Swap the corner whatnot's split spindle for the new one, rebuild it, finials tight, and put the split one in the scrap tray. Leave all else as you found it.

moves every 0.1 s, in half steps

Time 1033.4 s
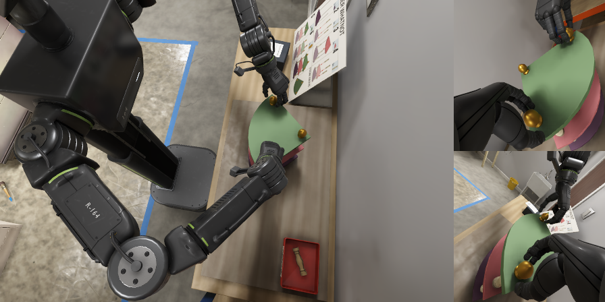C570 R518671304500600498524502597036t512515604i520564605m506565605r492534554l483532548e458609239 L527671357498600502427497568036t513485605i520436606m505436606r492466554l482468548e486600438

R497498505504392499500t501505500i500496500m500495500 L504494499498390494500t500495500i500505500m500505500e528524453
R497496503502432499500t500504500m500495500e535512544 L502494499499430496500
Ri500495500m500495500 L500496500499468496500t500496500i500505500m500505500
Rt500504500i500495500m500494500 Lt500496500i500506500m500506500
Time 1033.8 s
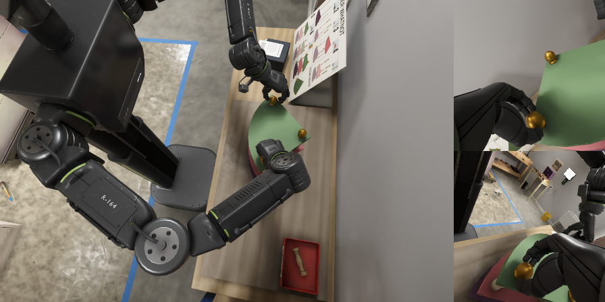C570 R518670304501600501468500595026t513521604i520559605m505559605r492534555l482533550e465613246 L528670356499600500402500518026t513480605i520441606m505442605r492466556l482467550e489603432

Rt500501500i500495500m500495500 Lt500501500i500506500m500505500
Rt500499500i500495500m500494500 Lt500501500i500506500m500506500
R498500501i500495500m500499500 Lt500498499i500502499m500501499
Rt501504499i499499500m500498499 Lt500492499i499503499m500503499r500500499
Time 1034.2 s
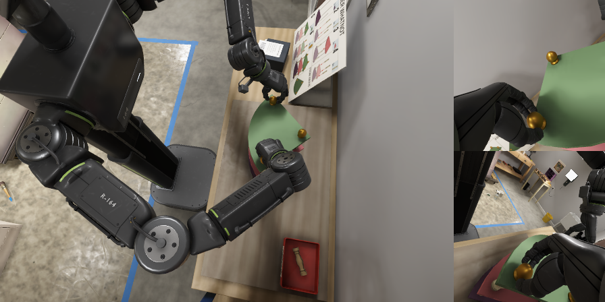C570 R517670305501600500467500594023t512520605i521555606m506555606r492534555l482533550e465613246 L528670357500600499401500517022t513480605i520445606m505446606r492466556l482467550e490603432

R498500499500518500500t501510498i499498499m500497498r500500499l500500499 L496500499500518500500t501488497i499505498m500504497r500500497l500500498
R496500501500560500500t501512497i499496498m499494497r500500497l500500498 L498500499501560502500t501487497i499507498m500506498l501500498
R497500503500600500500t501509498m500495498l501500498 L498500499501600502500e476482540
R497498503500620500500l501500498 L497500497500622500500i499508498r500500498l501500498
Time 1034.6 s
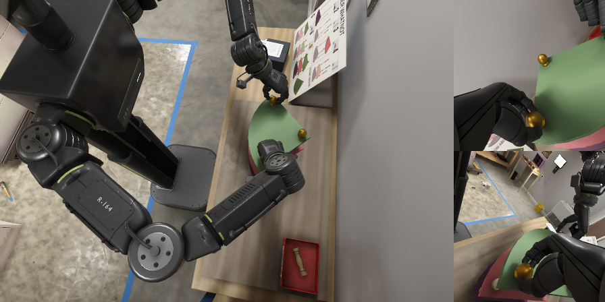C570 R518671305500600499491501600020t512522604i520555605m505555605r492534553l482533549e462612242 L528671356499600500408499540020t513477604i520445605m505446605r492466553l483467548e488602436

R499498502502624499500t501509498m500495499r500500498l501500498 L497500497498624499500r500500498
R499498502504618499500t501511498i499495499r500500498e472438473 L499500498498618499500r500500498l500500498e495480505
R499498504504614499500t501512497i499494499m499495498r500500498l500500498e486446487 L503498497497612497500
R497498505504610499500r500500498l500500498e489482489 L503498497498610499500r500500498l500500498
